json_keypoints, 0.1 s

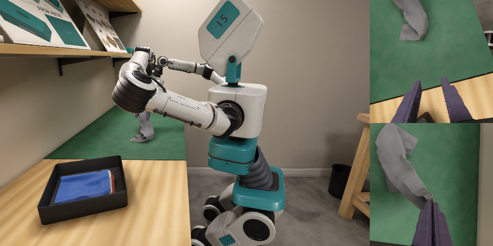R 636 -164 192, 38 30 -87, 86 24 46, 2. L 414 164 201, 20 -22 -95, -95 -28 -14, 38. Base. Camera -77 876 443, 36 -88 -31, -92 -39 2
{"right": {"points": [590.2, -200.2, 297.2, 626.9, -166.7, 187.4, 645.8, -161.5, 197.6]}, "left": {"points": [389.8, 190.5, 316.0, 386.6, 155.7, 197.5, 441.7, 172.2, 205.4]}, "base": [0.0, 0.0, 0.000]}

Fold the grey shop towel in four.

{"right": {"points": [582.1, -190.7, 311.7, 621.5, -157.5, 202.8, 638.7, -153.4, 212.1]}, "left": {"points": [374.4, 180.3, 313.1, 379.1, 142.5, 195.7, 431.9, 164.9, 204.9]}}
